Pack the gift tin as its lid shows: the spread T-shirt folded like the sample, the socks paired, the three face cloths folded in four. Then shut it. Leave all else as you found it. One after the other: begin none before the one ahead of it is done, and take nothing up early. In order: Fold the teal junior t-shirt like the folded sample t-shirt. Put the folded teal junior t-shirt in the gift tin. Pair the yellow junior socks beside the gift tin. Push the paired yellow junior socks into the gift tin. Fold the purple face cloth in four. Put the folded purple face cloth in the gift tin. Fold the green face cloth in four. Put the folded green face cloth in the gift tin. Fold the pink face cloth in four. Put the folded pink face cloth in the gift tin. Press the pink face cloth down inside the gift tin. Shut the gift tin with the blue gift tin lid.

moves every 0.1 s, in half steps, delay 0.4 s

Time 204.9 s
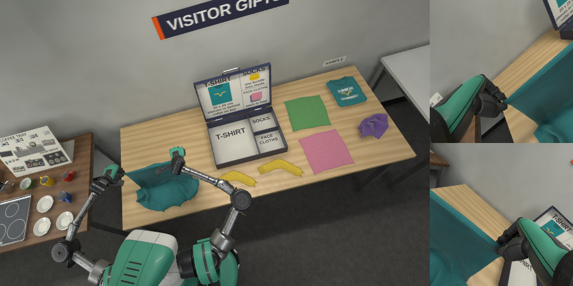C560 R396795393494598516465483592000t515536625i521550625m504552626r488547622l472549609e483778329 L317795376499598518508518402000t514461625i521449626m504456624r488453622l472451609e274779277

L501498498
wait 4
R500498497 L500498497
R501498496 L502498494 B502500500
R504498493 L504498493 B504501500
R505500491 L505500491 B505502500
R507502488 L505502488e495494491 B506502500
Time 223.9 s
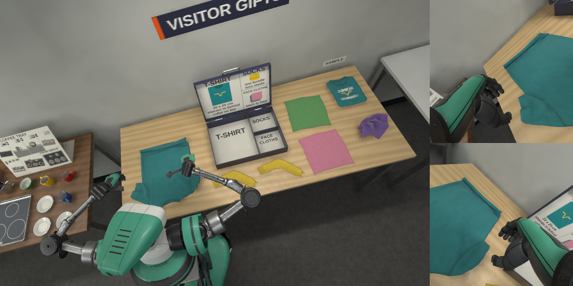C560 R407814388500600500465500594046t515516625i521577626m504577625r488578621l472580609e494787334 L310814367500600500508500400047t515484624i521422625m504423625r488422622l473420609e252785284

R497500495500496500500 L507500498500504500500
R494500492500492500500 L515500497500508500500
R489500488500486500500 L524502494500512500500
R487504484500484500500 L529504493500516500500
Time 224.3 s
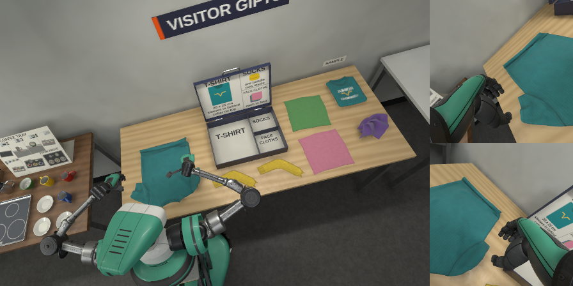C560 R407814388500600500465500594046t515516625i521577626m504577625r488578621l472580609e494787334 L310814367500600500508500400047t515484624i521422625m504423625r488422622l473420609e252785284

R484508482500480500500 L535506493500520500500
R483510480500478500500 L535510493500522500500
R483512480500476500500 L535514493500524500500
R483516480499476502500 L533516491500524500500
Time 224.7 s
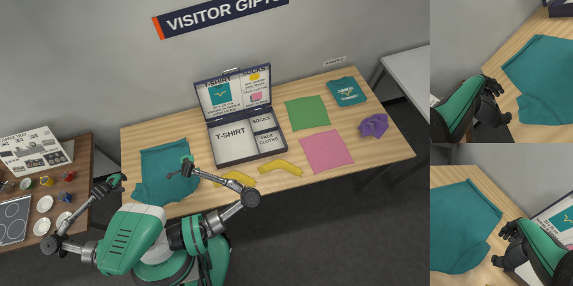C560 R406814387500600500458500591046t515516625i521577626m504577625r488578621l472580609e494787334 L313815366500600500501500400047t515484624i521422625m504423625r488422622l473420609e252785285

R484520482499478502500 L533518491501522498500
R486522483500478500500 L532522493501522498500
R486524486500478500500 L529526493500522500500e501502506
R486528486500478500500 L526528493500524500500e502500504
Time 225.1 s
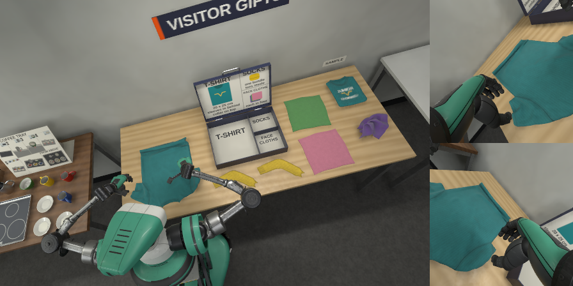C560 R402817382500600500444500583046t515516625i521577626m504577625r488578621l472580609e495788333 L321817364499600500485500401047t515484624i521422625m504423625r488422622l473420609e252786287

R487530484500476500500 L525528495500524500500
R489530485500476500500 L524530494498522499500
R489532488500478500500 L521532494498522499500
R489534488500478500500 L519534495501522498500
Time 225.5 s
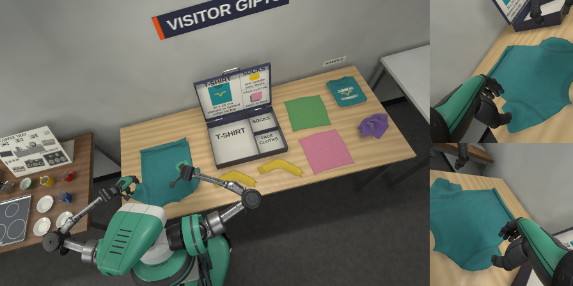C560 R399822379500600500431500573046t515516625i521577626m504577625r488578621l472580609e495790332 L327822363500600500469500405047t515484624i521422625m504423625r488422622l473420609e252786289

R489536488500478500500 L519536495501522498500
R491538489500478500500 L518536494500524500500
R492538491502476501500 L517538496500524500500
R494538492502476501500 L515540497500522500500
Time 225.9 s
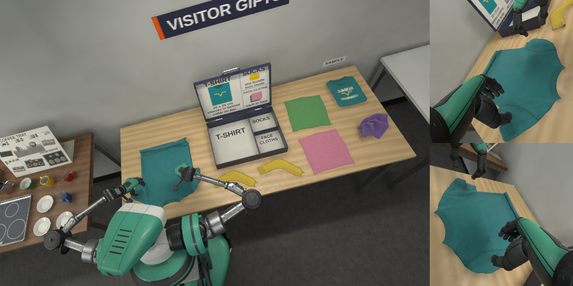C560 R396829376500600500420500560046t515516625i521577626m504577625r488578621l472580609e495792332 L332829362500600499453499412047t515484624i521422625m504423625r488422622l473420609e253788290

R494540492500478500500 L513540497500522500500
R492540494499478502500 L511538496500522500500
R492542494499482502500 L508542496501518498500
R495544493500488500500 L508544496501512498500
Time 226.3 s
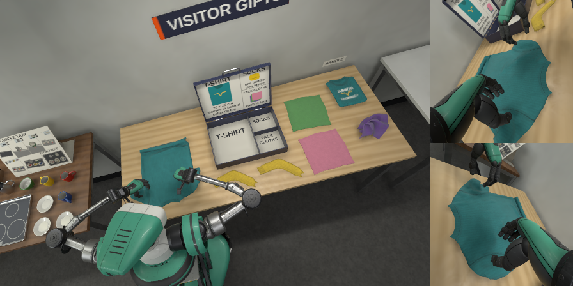C560 R394837374500600501411500545046t515516625i521577626m504577625r488578621l472580609e495794332 L336837361500600500438500421047t515484624i521422625m504423625r488422622l473420609e253791292

R497544495 L505544497500506500500
R497542497500498500500e495504506 L504540498
R498534499e496500505 L503532500
R500522500 L501522498e500498503
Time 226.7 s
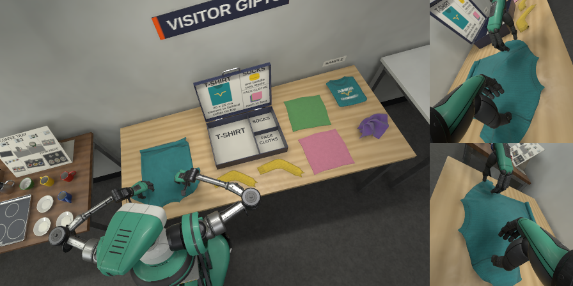C560 R393846372500600500405500532046t515516625i521577626m504577625r488578621l472580609e495796334 L338846360500600500428500431047t515484624i521422625m504423625r488422622l473420609e253795293

R501512498 L501512498e498500499
hold
hold
hold
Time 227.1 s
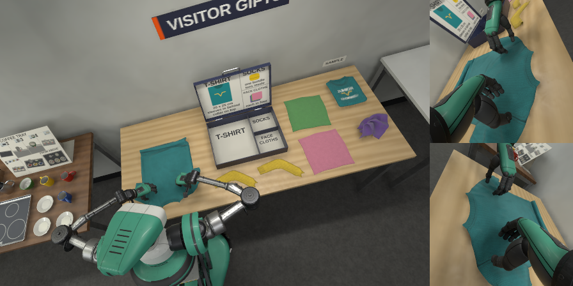C560 R392854372500600500405500530046t515516625i521577626m504577625r488578621l472580609e494797334 L339854360500600500427500432047t515484624i521422625m504423625r488422622l473420609e254796294

hold
hold
L499500502
hold
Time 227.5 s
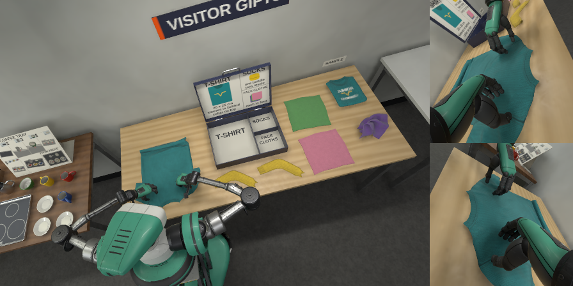C560 R392855372500600500405500530046t515516625i521577626m504577625r488578621l472580609e494797334 L339855360500600500427500432047t515484624i521422625m504423625r488422622l473420609e254797294

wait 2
R500506500 L500506500
R500512500 L500512500
R498516499 L500516500
R500514500 L500514500
